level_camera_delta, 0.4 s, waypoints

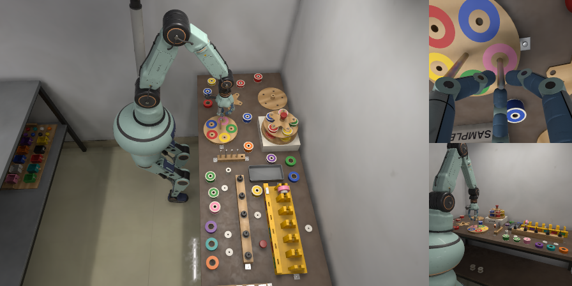R 53 1196 970, -1 100 1, 58 0 82, 15, tips 0 -16 146, 14 8 146, -14 8 146. Base. Camera 1290, 0 84 54, 100 0 0

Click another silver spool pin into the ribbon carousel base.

R509461463500500500503t500498500i500501500m499500500 B500500500
